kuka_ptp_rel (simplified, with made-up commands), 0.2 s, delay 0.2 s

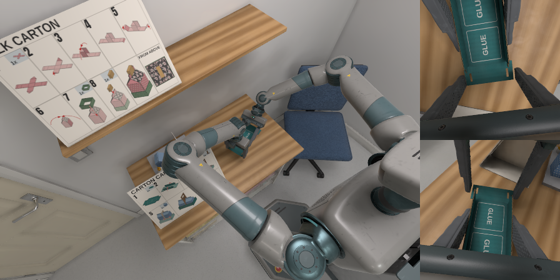R joints 86 28 -116 87 -38 42 -85, 581 6 77, -24 69 -69, 94 34 0, 73. L joints 100 20 -123 106 -89 58 12, 555 76 78, 0 -1 -100, -94 -34 0, 99. Torso joints 780. Base. Camera 182 366 1100, 44 -18 -88, -56 -82 -11

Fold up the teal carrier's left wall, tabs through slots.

R: GRIP(67.9)
L: PTP_REL {A1 -0.01, A2 0.42, A3 -0.17, A4 0.39, A5 -0.26, A6 -0.09, A7 0.03}
L: GRIP(98.7)
